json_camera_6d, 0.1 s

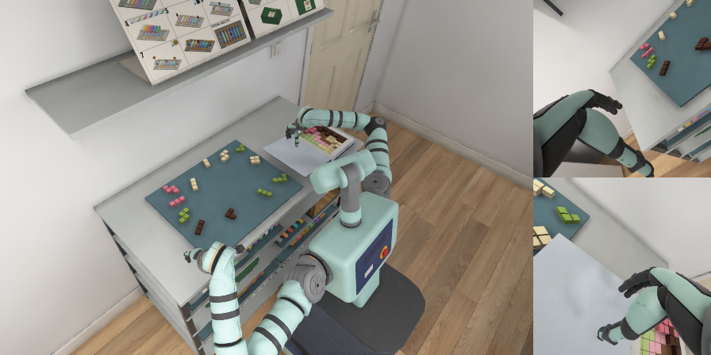R 121 -172 1567, 2 75 66, -45 -58 67, 59, tips 12 4 105, 18 75 106, 4 75 105. L -193 271 1013, -3 67 74, 80 46 -39, 81, tips 13 10 103, 18 -89 104, 3 -90 105. Base. Camera 1134, 3 -67 -74
{"right": {"position": [0.121, -0.172, 1.567], "rotation": [-0.891, 0.310, -0.331, -0.453, -0.584, 0.673], "gripper": 0.059, "thumb": [0.012, 0.004, 0.105], "index": [0.018, 0.075, 0.106], "middle": [0.004, 0.075, 0.105]}, "left": {"position": [-0.193, 0.271, 1.013], "rotation": [0.602, -0.577, 0.551, 0.798, 0.462, -0.387], "gripper": 0.081, "thumb": [0.013, 0.010, 0.103], "index": [0.018, -0.089, 0.104], "middle": [0.003, -0.090, 0.105]}, "base": [0.000, 0.000, 0.000]}

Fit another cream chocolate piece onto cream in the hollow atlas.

{"right": {"position": [0.070, -0.161, 1.554], "rotation": [-0.924, 0.258, -0.282, -0.382, -0.633, 0.673], "gripper": 0.062, "thumb": [0.013, 0.002, 0.105], "index": [0.018, 0.077, 0.106], "middle": [0.004, 0.077, 0.105]}, "left": {"position": [-0.192, 0.271, 1.013], "rotation": [0.603, -0.578, 0.550, 0.797, 0.462, -0.388], "gripper": 0.081, "thumb": [0.013, 0.010, 0.103], "index": [0.018, -0.089, 0.104], "middle": [0.003, -0.090, 0.105]}, "base": [0.000, 0.000, 0.000]}
